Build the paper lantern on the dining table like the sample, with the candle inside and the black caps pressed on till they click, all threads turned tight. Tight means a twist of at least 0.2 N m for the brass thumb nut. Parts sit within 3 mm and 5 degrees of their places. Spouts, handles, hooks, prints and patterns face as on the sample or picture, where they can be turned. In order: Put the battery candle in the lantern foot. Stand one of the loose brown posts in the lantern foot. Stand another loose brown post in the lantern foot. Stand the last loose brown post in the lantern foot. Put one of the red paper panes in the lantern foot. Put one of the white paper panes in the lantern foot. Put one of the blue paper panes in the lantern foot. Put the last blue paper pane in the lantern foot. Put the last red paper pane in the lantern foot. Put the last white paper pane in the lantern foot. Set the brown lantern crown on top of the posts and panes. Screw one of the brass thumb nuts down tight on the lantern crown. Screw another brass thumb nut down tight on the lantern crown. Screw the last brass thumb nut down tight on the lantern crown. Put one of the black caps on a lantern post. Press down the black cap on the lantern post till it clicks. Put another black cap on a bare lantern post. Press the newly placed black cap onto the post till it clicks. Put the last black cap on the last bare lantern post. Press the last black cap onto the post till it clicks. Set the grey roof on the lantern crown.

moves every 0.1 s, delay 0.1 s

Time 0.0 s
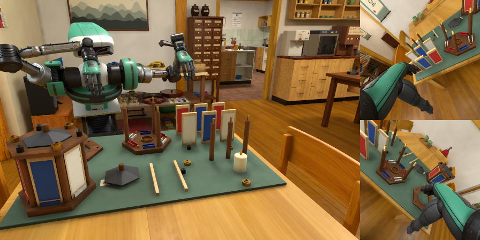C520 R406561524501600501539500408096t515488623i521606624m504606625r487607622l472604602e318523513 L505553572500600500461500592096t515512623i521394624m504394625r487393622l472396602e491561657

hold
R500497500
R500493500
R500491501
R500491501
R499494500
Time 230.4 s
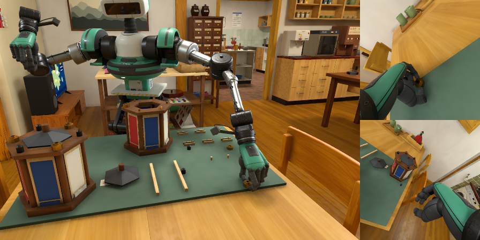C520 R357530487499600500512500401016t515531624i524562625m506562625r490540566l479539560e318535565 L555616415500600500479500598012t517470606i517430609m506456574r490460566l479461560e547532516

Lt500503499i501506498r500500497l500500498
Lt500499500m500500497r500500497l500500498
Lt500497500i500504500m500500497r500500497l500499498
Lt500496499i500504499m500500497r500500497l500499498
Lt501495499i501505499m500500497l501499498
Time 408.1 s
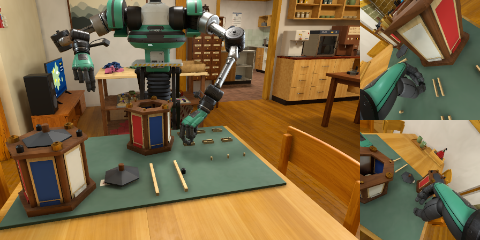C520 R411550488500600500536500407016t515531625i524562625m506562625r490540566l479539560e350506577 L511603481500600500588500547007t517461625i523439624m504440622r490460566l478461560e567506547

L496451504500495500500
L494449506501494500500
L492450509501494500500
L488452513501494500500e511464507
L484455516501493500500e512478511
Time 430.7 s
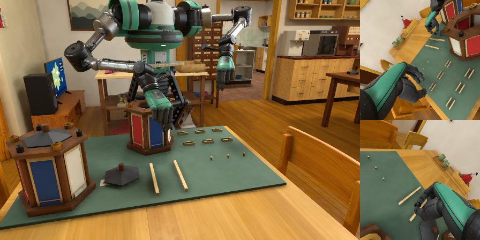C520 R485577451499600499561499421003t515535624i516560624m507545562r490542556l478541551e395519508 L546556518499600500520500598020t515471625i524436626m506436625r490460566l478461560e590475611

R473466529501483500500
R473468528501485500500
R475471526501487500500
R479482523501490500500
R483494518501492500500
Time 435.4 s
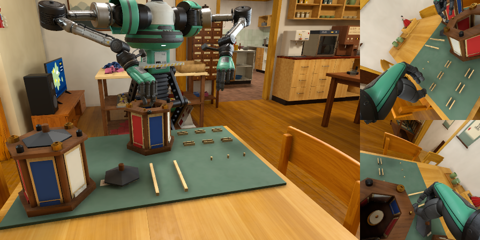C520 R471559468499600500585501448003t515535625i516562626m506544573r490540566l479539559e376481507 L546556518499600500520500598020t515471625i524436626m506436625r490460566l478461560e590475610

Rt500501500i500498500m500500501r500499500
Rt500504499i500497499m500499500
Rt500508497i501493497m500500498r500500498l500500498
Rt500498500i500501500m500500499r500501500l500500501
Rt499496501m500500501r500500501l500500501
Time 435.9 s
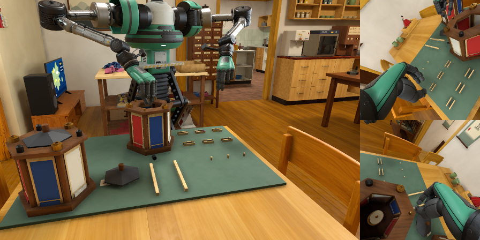C520 R471559468499600500585501448000t516540623i516555624m506543574r490540565l479539559e376481507 L546556518499600500520500598020t515471625i524436626m506436625r490460566l478461560e590475610

hold
Ri500501501m500500501
hold
hold
hold
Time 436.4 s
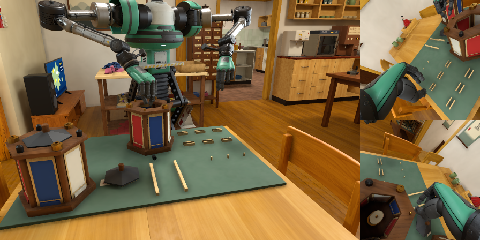C520 R471559468499600500585501448000t515536624i516557625m506543575r490540566l479539560e376481507 L546556518499600500520500598020t515471625i524436626m506436625r490460566l478461560e590475610

R500494500
R500488500
R500479500
R500475501
R500477501
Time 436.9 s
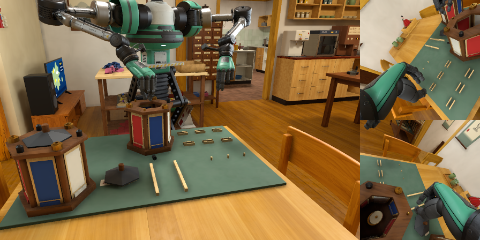C520 R471553468499600500585501448000t515536624i516557625m506543575r490540566l479539560e376476507 L546556517499600500520500598020t515471625i524436626m506436625r490460566l478461560e590475610

R500483500
R500491500
hold
hold
hold
R501499497
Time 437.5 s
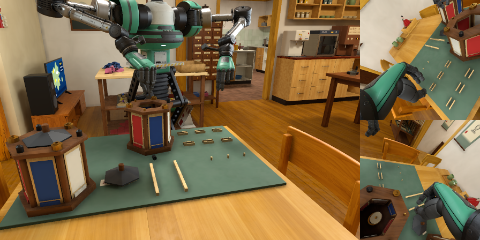C520 R471547468499600500585501448000t515536624i516557625m506543575r490540566l479539560e376469508 L546556518499600500520500598020t515471625i524436626m506436625r490460566l478461560e590475610

R502497489498501500500
R502494480497502500500
R503491471496502499500
R504489465496503499500e505541496
R504490464497503500500
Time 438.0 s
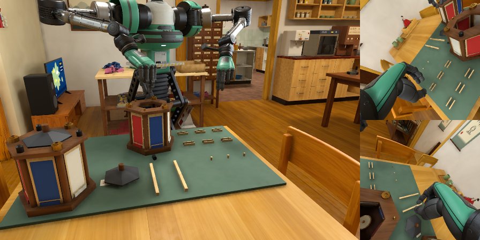C520 R472544458500600495584498446000t515536624i516557625m506543575r490540566l479539560e376477507 L546556518499600500520500598020t515471625i524436626m506436625r490460566l478461560e590475610

R505491466499503500500
R505495472501502500500e519544494
R505497478503501500500e522541495
R505500485504501500500e522534496
R505499490503500499500e518523497
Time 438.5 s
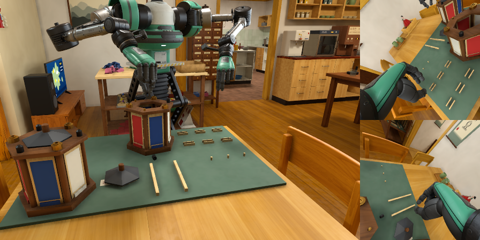C520 R474541442500600497581499442000t515536624i516557625m506543575r490540566l479539560e384501504 L546556518499600500520500598020t515471625i524436626m506436625r490460566l478461560e590475610

R504501495e512514498
R502500498501500500500
hold
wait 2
Rt500497501i499504501
Rt500485503i498518503
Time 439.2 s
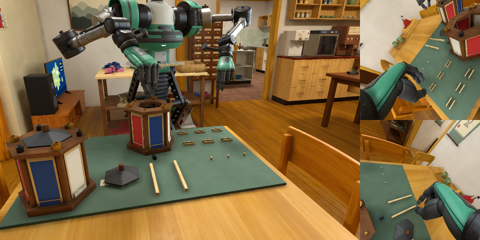C520 R476542440500600500581500442000t515536624i516557625m506543575r490540566l479539560e390508503 L546556518499600500520500598020t515471625i524436626m506436625r490460566l478461560e590475610

Rt500468502i499530502
Rt501462499i499535499
Rt501469497i501525498
Rt500480496i500519496
hold
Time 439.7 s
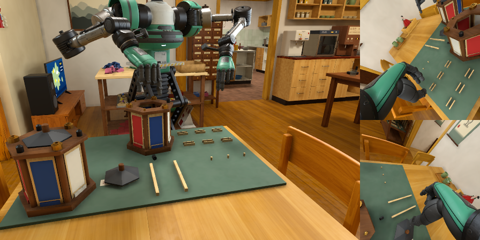C520 R476542440500600500581500442056t515498626i515595627m506543575r490540566l479539560e390508503 L546556518499600500520500598020t515471625i524436626m506436625r490460566l478461560e590475610

Ri500507498
hold
R500501501t500507501i500497501
R500506502499498500500t500513501i500491501
R499514504499495500500t500514500i500488501
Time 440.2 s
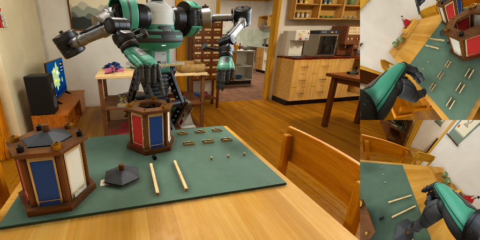C520 R476542441500600500581500442066t515492624i515603625m506543575r490540566l479539560e390508504 L546556518499600500520500598020t515471625i524436626m506436625r490460566l478461560e590475610

R499526507500490500500t500513494i500488498
R499535509500486500500t500513486i500488490
R500539511500484500500t501511484i501487483
R500539511500483500500t501509488i501489485
R500538510500482500500t501511494i501490492
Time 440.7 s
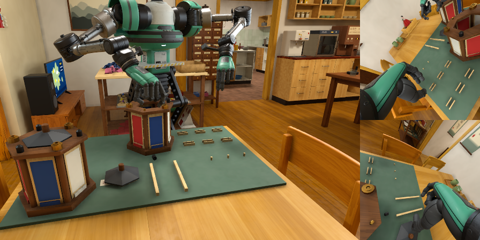C520 R475558445500600500592500462032t516514610i516580612m506543575r490540566l479539560e389511506 L546556518499600500520500598020t515471625i524436626m506436625r490460566l478461560e590475610

R500537510499482500500t500502500i500501501
R500535510499482500500t501505499i501496499m500500498r500501498l500500499
R500535510500482500500t501502499i501496499m500500499r500501500l500499500
R500535510500482500500i500499498
R500536510499482500500t500501500i500497500m500500501r500500501
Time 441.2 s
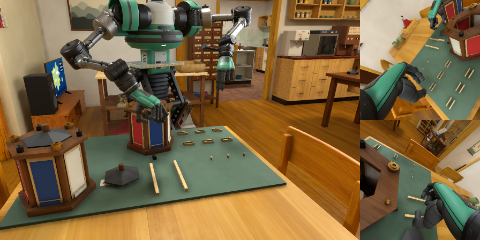C520 R475578450499600500600501494020t517522606i517572608m506544573r490541566l479539559e394519508 L546556518499600500520500598020t515471625i524436626m506436625r490460566l478461560e590475610

R500536510499482500500t499498500
R500536510499483501500t500502499i501493498m500500498r500500498l500501498
R500537510499484501500t500500499i500499500m500500501r500499500l500501500
R500535508500485500500t500505499i500497499m500500499r500500499l500501499
R500531507500488500500t500500501i499502501m500500501r500500501l500500501
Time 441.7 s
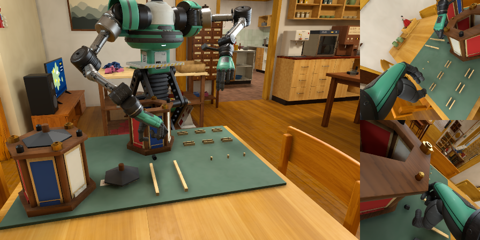C520 R474598456499600499597502525017t517523605i517568607m506543574r490540565l478539559e402526509 L546556518499600500520500598020t515471625i524436626m506436625r490460566l478461560e590475610

R500525504499491500500
R500519503499494500500
R500513501500497500500i500501500
R500507501
hold
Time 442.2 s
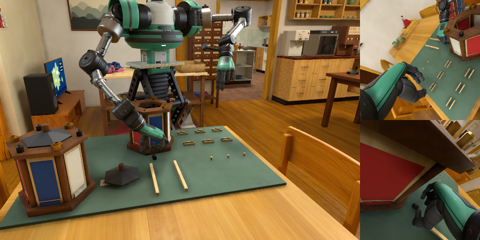C520 R474609457499600499593501537018t517524606i517570608m506543574r490540566l478539560e411530509 L546556518499600500520500598020t515471625i524436626m506436625r490460566l478461560e590475610

hold
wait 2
R500501500500499500500
R500502499
R500504499500498501500
R500505499
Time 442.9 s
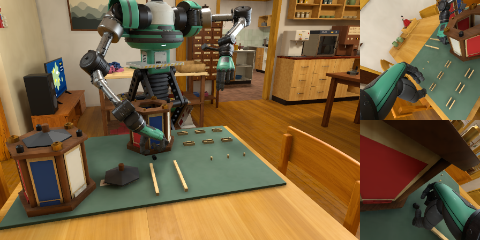C520 R474610457499600499593502537018t517524606i517570607m506543574r490540566l478539560e412530509 L546556518499600500520500598020t515471625i524436626m506436625r490460566l478461560e590475610

R501505500500499500500
R500505500500499500500
R500504499
R500504499
R500505500
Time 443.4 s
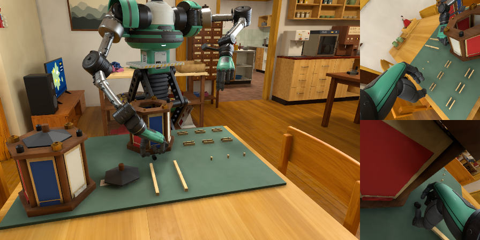C520 R474612457498600499592502540018t517524606i517570607m506543574r490540566l478539560e415530508 L546556518499600500520500598020t515471625i524436626m506436625r490460566l478461560e590475610

R500505500500499500500
R500505500
R500505500
R500505500
R500504500
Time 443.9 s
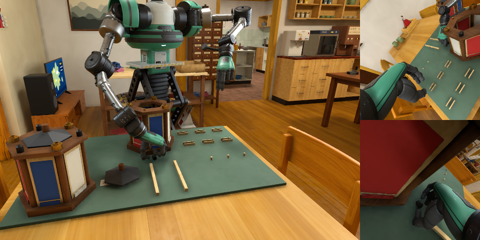C520 R474615457498600499591502540018t517524606i517570607m506543574r490540566l478539560e417531508 L546556518499600500520500598020t515471625i524436626m506436625r490460566l478461560e590475610

R500504500
R500505500
hold
R500499500
hold
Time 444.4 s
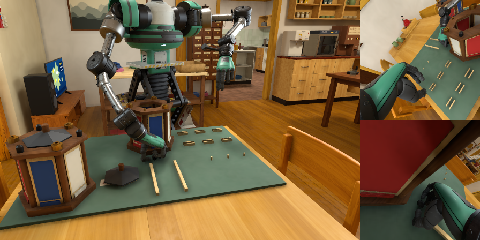C520 R474617457498600499591502540018t517524606i517570607m506543574r490540566l478539560e419531508 L546555518499600500520500598020t515471625i524436626m506436625r490460566l478461560e590475610

hold
hold
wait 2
Rt500502500i500498501
Rt500505500i500495500
Rt501505500
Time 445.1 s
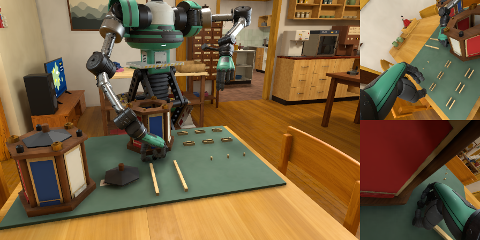C520 R474617457498600499591502540018t517524606i517570607m506543574r490540566l478539560e419531508 L546556518499600500520500598020t515471625i524436626m506436625r490460566l478461560e590475610

Ri501495500
Ri501495500
Rt500501500i501495500
Rt500502500i500495500
Rt500503500i500495500
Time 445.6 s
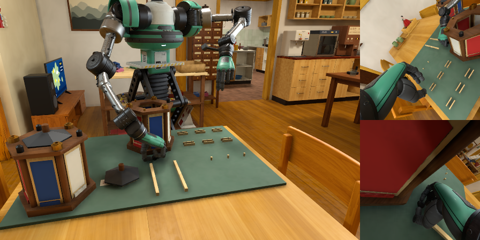C520 R474617457498600499591502540009t518529606i518562608m506543574r490540566l478539560e419531508 L546556518499600500520500598020t515471625i524436626m506436625r490460566l478461560e590475610

Rt500504500i500496500
Rt500500499i500499499
Rt500505497i501495497m500500498r500500498l501500498
Rt501510495i502491494m500500497r500500497
Rt501512495i502489494m500500497l501500497
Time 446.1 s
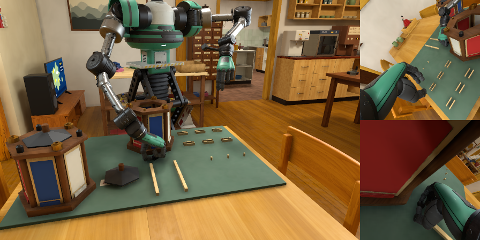C520 R474617457498600499591502540005t517531606i518559607m506543573r490540566l478539559e419531508 L546556518499600500520500598020t515471625i524436626m506436625r490460566l478461560e590475610

Rt501510496m500500497r500500497
Rt501511496i502488495m500500497r500500497l501500497
Rt501511495m500500497r500500497
Rm500500497r500500497l500500498
Rm500500497r500500497l500500498
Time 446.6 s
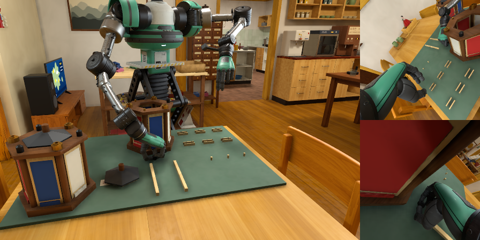C520 R474617457498600499591502540002t517533606i518558608m507544568r490540561l479539555e419531508 L546556518499600500520500598020t515471625i524436626m506436625r490460566l478461560e590475610

hold
Ri503488493m500500497r499501498l500501498
hold
hold
Rt503510496m500501499r500501499l500501499
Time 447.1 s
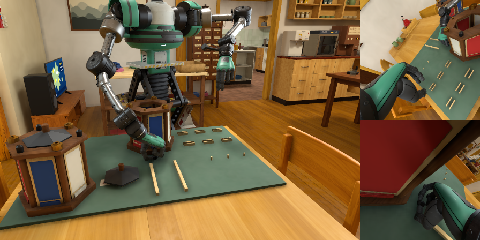C520 R474617457498600499591502540001t516534605i525557608m507544564r490541558l479540552e419531508 L546556518499600500520500598020t515471625i524436626m506436625r490460566l478461560e590475610

hold
hold
R500493500t505510495i494489492r500501499l500501499
R499486500
R495481497500504500500
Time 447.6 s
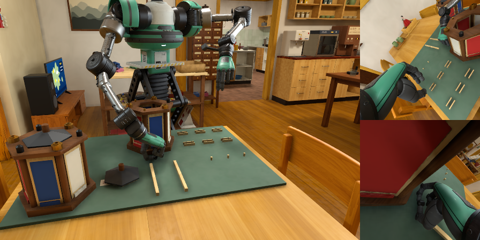C520 R474616457498600499591502540001t516535606i527556608m507545563r490542556l478541551e418531508 L546556518499600500520500598020t515471625i524436626m506436625r490460566l478461560e590475610

R490479494500509500500t506510495i495488492r500501500
R483483489500513500500
R476488484500516499500
R473494482501517499500t502510495i502490495
R473497483500518500500
